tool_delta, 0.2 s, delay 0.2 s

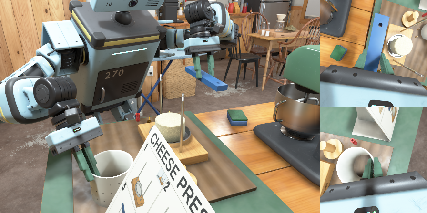R -157 378 444, 41 82 -40, -70 0 -72, 5. L 153 250 799, 12 93 -35, -94 0 -33, 37. Base. Camera 476, 0 42 91, 100 0 0

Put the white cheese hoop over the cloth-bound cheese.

R516484471500500500495 L500500500500500500490 B500500500
